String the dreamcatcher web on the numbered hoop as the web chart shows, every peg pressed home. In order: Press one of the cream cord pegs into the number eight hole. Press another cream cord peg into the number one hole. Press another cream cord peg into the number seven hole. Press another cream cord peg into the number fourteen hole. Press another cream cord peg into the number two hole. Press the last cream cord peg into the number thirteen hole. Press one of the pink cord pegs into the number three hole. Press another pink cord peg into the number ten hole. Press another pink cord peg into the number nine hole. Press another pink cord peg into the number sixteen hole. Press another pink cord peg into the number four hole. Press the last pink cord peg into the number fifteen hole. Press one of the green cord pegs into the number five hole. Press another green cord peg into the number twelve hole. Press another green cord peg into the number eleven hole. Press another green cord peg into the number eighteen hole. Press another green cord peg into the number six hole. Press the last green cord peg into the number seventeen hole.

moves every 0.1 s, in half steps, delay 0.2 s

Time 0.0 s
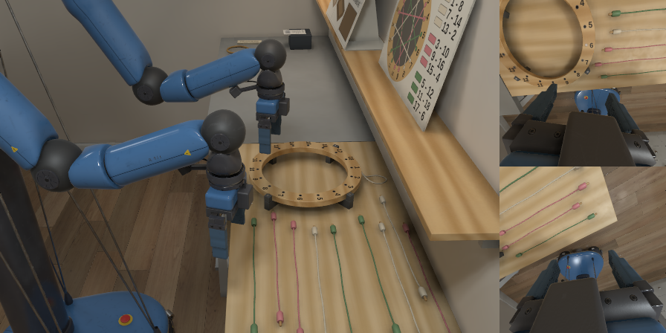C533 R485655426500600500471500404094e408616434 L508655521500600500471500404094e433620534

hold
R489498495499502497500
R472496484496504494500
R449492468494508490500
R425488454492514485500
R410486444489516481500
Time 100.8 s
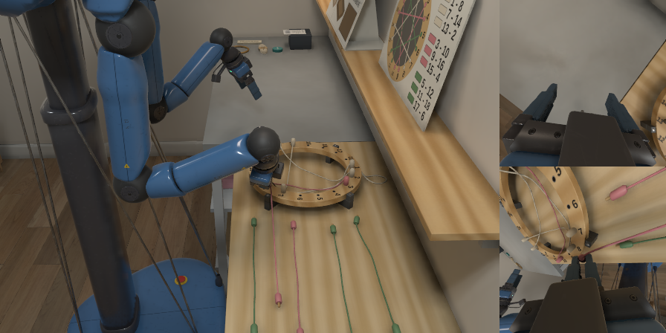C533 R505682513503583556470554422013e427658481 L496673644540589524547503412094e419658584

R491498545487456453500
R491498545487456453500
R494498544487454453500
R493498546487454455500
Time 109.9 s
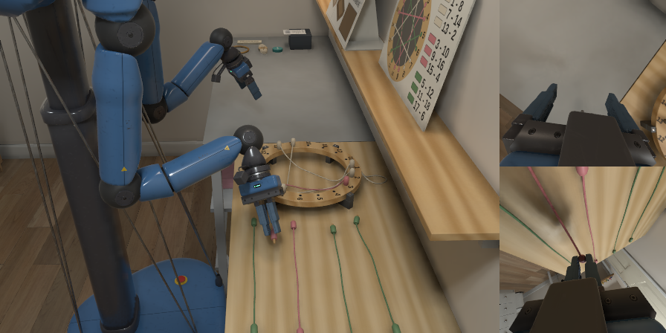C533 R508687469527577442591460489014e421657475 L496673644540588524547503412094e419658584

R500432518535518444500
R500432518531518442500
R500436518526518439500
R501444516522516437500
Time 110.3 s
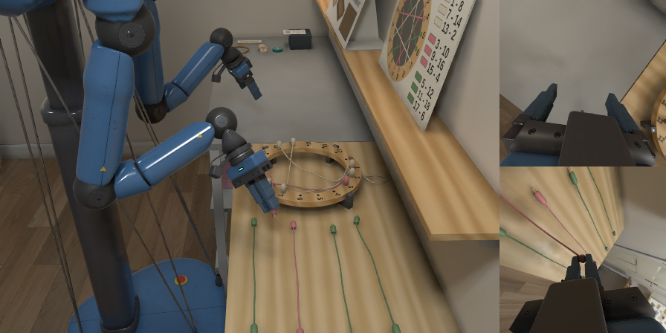C533 R508671474553573457564432464013e409653469 L496673644540589524547503412094e419658584

R503448517518516437500
R503450517514516436500
R504450520509514433500
R503448521506510434500
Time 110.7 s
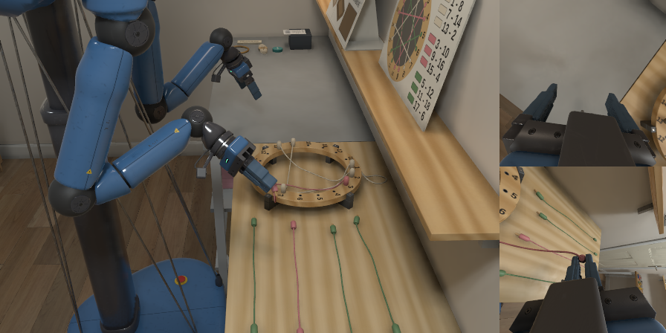C533 R508659477577549458522419446013e402647455 L496673644540588524547503412094e419658584

R504440529504504433500
R504432538504494433500
R504428555507480436500
R504424573507466445500
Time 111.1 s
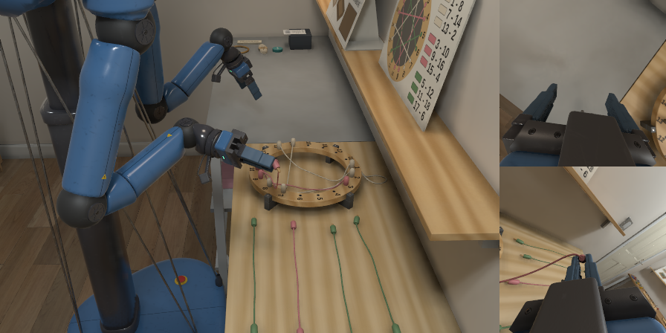C533 R509646483589507455478421443013e410646444 L496673644540589524547503412094e419658584

R506424595496458460500
R509428612480454472500
R517438627474448489500
R525454629475446505500
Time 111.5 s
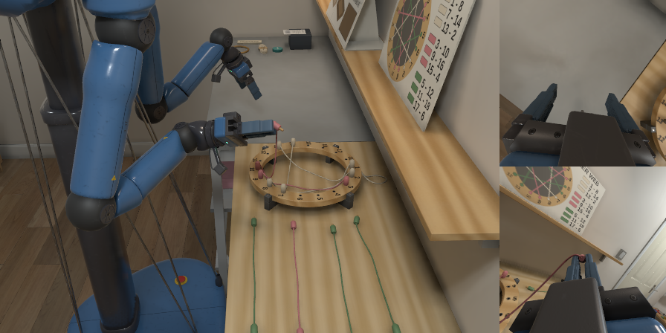C533 R510630501595474480467431435013e415647443 L496673644540588525547503412094e419658584

R529474613484454519500
R531490594492466530500
R533498586497472537500
R540508585501478543500
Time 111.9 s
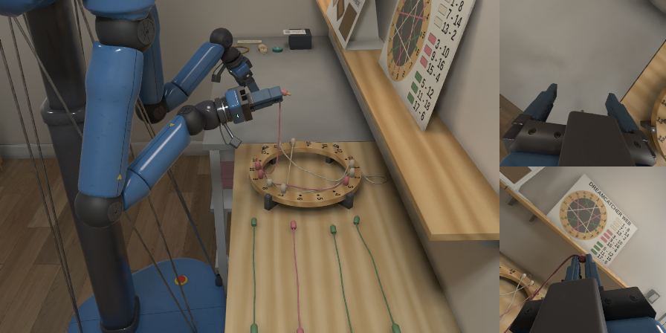C533 R515622524596477514491422438013e417650449 L496673644540589524547503412094e419658584

R546518583503484548500
R550532588503484553500
R556552593505484558500
R560572590505484561500
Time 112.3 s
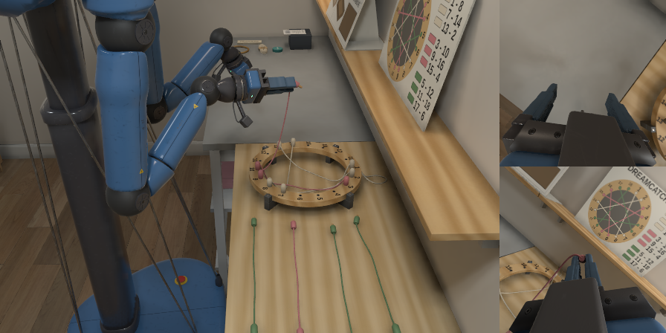C533 R526625544595511530529427438013e427657467 L496673644540588525547503412094e419658584

R556592580508482560500
R549606567510480556500
R543614557509480554500
R539616551506478550500
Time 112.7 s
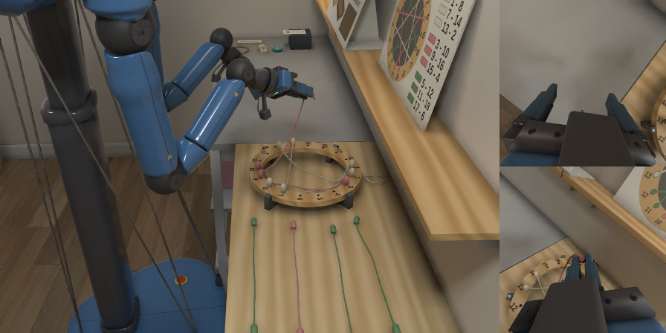C533 R539642563577547543564451440013e444658488 L496673645540589524547503412094e419658584

R538618548504478549500
R536616545501482547500
R532612538495486542500
R524596528492490534500
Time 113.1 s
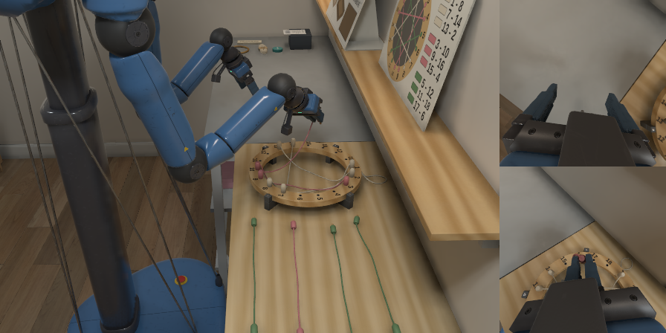C533 R546664573551566555583479449013e457655496 L496673644540588525547503412094e419658584

R513566513491496522500
R504538504492500512500
R500518500
hold
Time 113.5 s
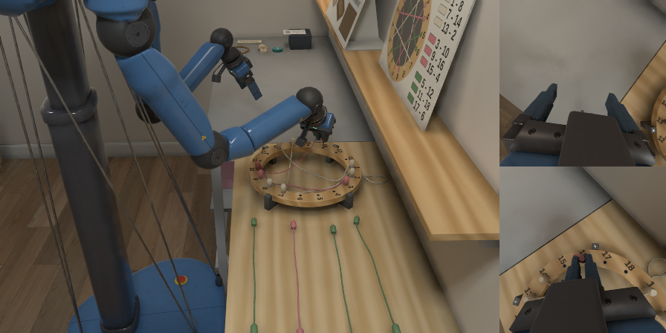C533 R552685580527579555590499456013e470649503 L496673645540589524547503412094e419658584

hold
hold
hold
R500500500
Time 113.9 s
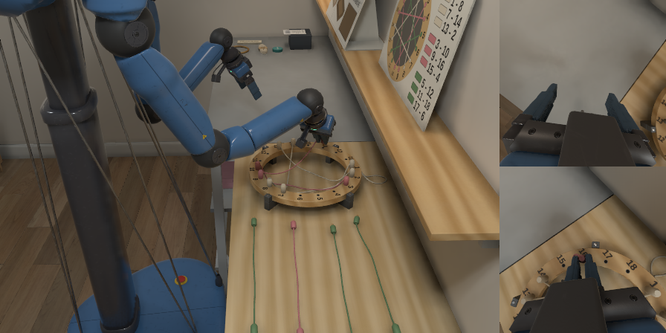C533 R552686579527580554590500456013e470649504 L496673644540589524547503412094e419658584

hold
hold
R500500500
R500502500
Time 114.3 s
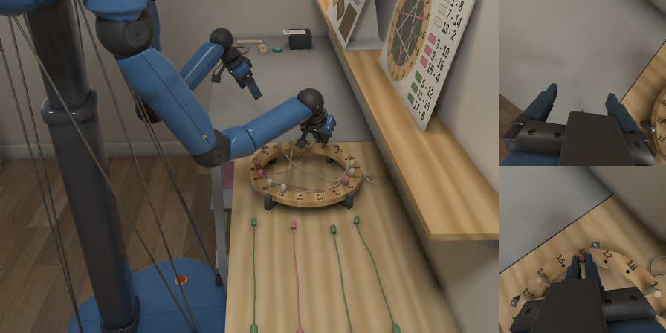C533 R552687580527580554590500456013e470649504 L496673644540589524547503412094e419658584

R499506502
R499510502
R499510502
R500510500
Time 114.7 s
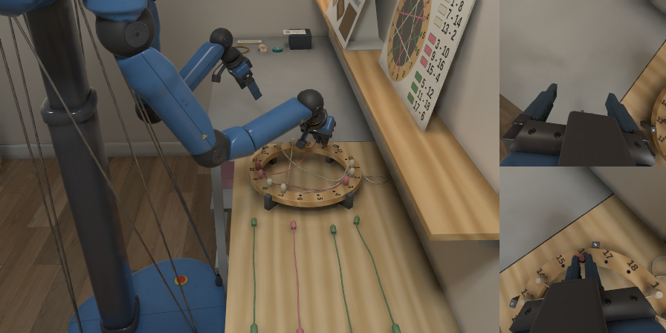C533 R552687580527580554590500456013e470649504 L496673644540589524547503412094e419658584

R498512499
R499516497
R499518497
R499520497
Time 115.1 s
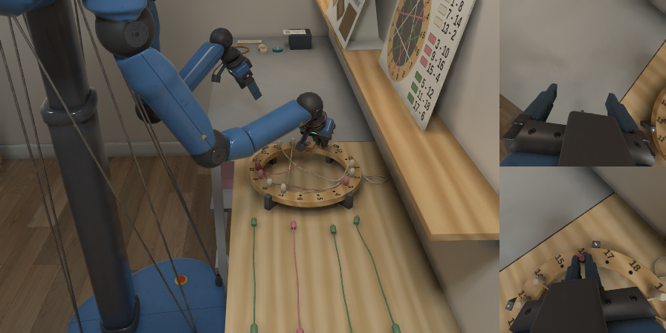C533 R552689580527580554590499456013e470649504 L496673644540588524547503412094e419658584

R497522496
R497524496
hold
R498514499
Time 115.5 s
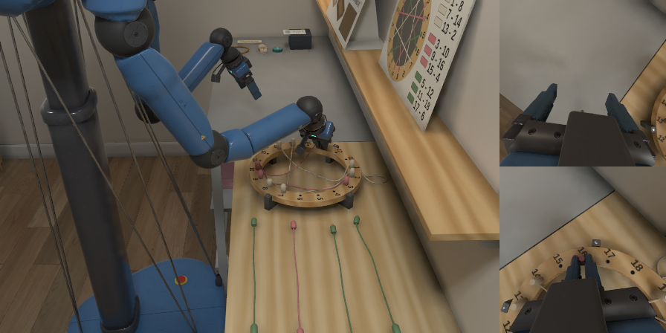C533 R552691580528579555590499456013e470649503 L496673644540588524547503412094e419658584

R498508499
R498504499
hold
hold
hold
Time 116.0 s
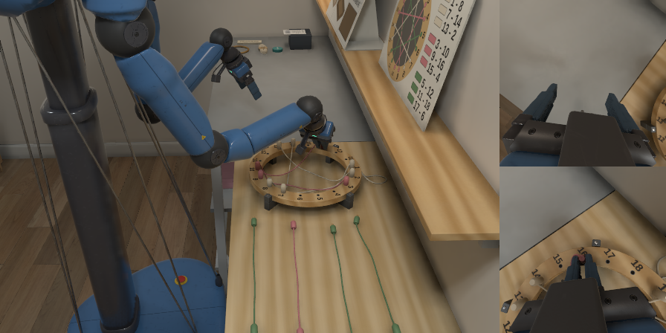C533 R552691580527579554590499456013e470649503 L496673644540589524547503412094e419658584

hold
hold
R498504499499500502510
hold
hold
